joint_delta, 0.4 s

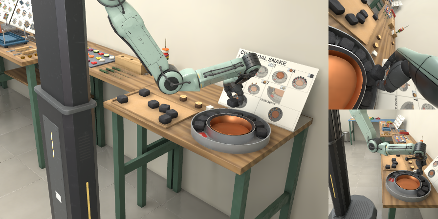R joints 26 27 78 42 -97 -107, 654 -126 111, 34 -3 -94, 13 99 1, 26, tips 19 25 149, 19 86 150, 8 54 76, -14 52 68. Torso joints 765. Base. Camera -647 -1196 836, 57 70 -43, 78 -63 3

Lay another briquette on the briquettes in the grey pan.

R551593335495544434485t501516497i502486497m500500500r500500500 B500500500
